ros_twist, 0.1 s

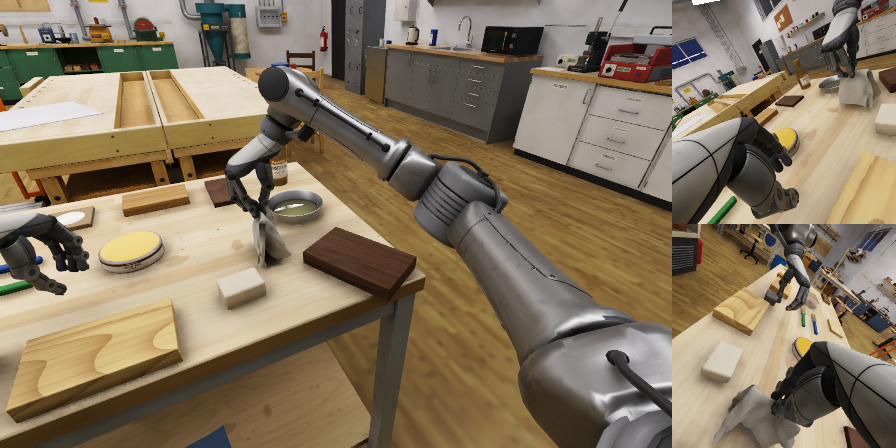R 743 -177 112, -1 -5 -100, 19 98 -5, 0, tips 17 41 135, 25 54 136, 6 54 135, -11 52 131. L 698 140 98, 5 -22 -97, -88 44 -15, 30, tips 15 -27 134, 25 -73 135, 7 -74 135, -11 -74 131. Camera 136 -42 448, 75 -39 -53, -46 -89 0

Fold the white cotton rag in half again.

right_twist: {linear: {x: 0.024, y: 0.117, z: -0.072}, angular: {x: -0.39, y: 0.12, z: 0.00}}
right_gripper: {position: 0.000}
right_thumb: {thumb_x: 0.000, thumb_y: 0.000, thumb_z: 0.000}
right_index: {index_x: 0.000, index_y: 0.000, index_z: 0.000}
right_middle: {middle_x: 0.000, middle_y: 0.000, middle_z: 0.000}
right_ring: {ring_x: 0.000, ring_y: 0.000, ring_z: 0.000}
left_twist: {linear: {x: 0.002, y: 0.004, z: -0.002}, angular: {x: 0.00, y: 0.00, z: 0.00}}
left_gripper: {position: 0.030}
left_thumb: {thumb_x: 0.000, thumb_y: 0.000, thumb_z: 0.000}
left_index: {index_x: 0.000, index_y: 0.000, index_z: 0.000}
left_middle: {middle_x: 0.000, middle_y: 0.000, middle_z: 0.000}
left_ring: {ring_x: 0.000, ring_y: 0.000, ring_z: 0.000}
